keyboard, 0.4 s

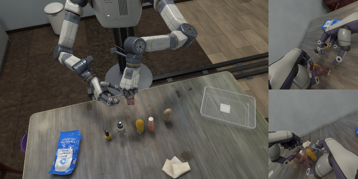R -120 716 509, 90 42 -9, -9 0 -100, 51, tips 15 14 124, 23 80 125, 6 81 125, -10 40 66, -22 39 60. L -58 697 500, 13 99 -5, 41 0 91, 6, tips 18 -32 106, 18 -61 108, 6 -45 63, -10 -43 56, -22 -42 51. Base. Camera 888, -5 80 60, 100 6 0

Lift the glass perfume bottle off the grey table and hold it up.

R> d7 f4 s3 q2 x1 thumb 0 3 0 index 0 -3 0 middle 0 -2 0 L> x6
